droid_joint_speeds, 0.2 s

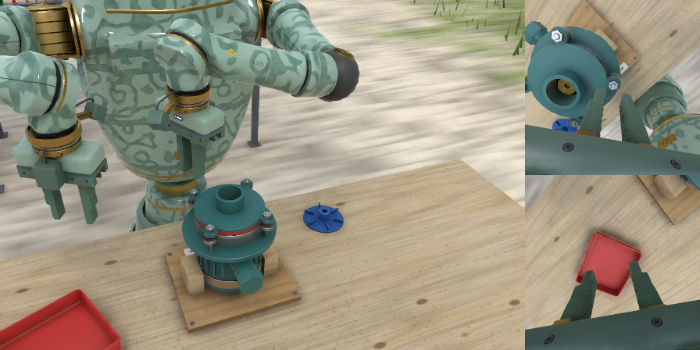R joints 117 53 -102 110 -113 108 -127, 456 -253 243, -1 0 -100, 53 85 -1, 42. L joints 93 2 -72 95 137 -137 -98, 407 -53 247, 1 -1 -100, -88 -48 -1, 20. Torso joints 310. Base. Camera 1072 -221 720, -74 34 -58, 39 92 4

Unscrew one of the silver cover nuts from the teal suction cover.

[0.00, 0.00, 0.00, 0.01, 0.00, 0.00, 0.00, 0.62, -0.30, 0.01, -0.08, 0.10, -0.36, 0.06, -0.04, 0.82, 0.000, 0.000, 0.000, 0.00]
